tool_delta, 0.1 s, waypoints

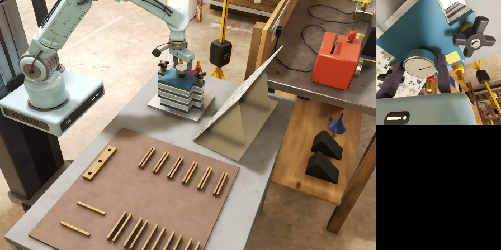R -12 784 1235, 0 100 0, -72 0 70, 62. Base. Camera 962, 3 66 75, 100 -4 0

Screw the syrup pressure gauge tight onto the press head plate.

R518497500500500424500 B500500500
